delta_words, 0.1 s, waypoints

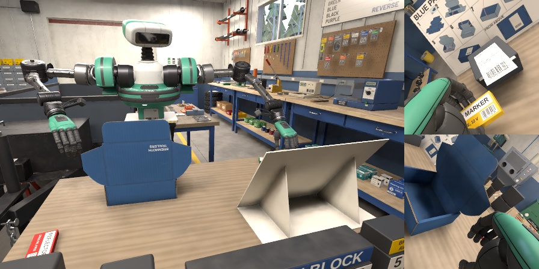R -461 284 748, 12 99 -10, 71 -16 -69, 39, tips 15 20 124, 21 74 125, 4 74 125, -13 74 122, -28 77 109. L 361 360 934, 0 100 0, -37 0 93, 40, tips 15 -18 124, 21 -73 126, 4 -73 125, -13 -72 122, -27 -70 109. Base. Camera 1252, 0 29 96, 100 0 0

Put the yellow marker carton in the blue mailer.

R right 0 ccw 1t500500500i500500500m500500500r500500500l500500500 L up 22 tipaway 0 close 14t500487498i500507499m500504500r500502500l500499500 B500500500
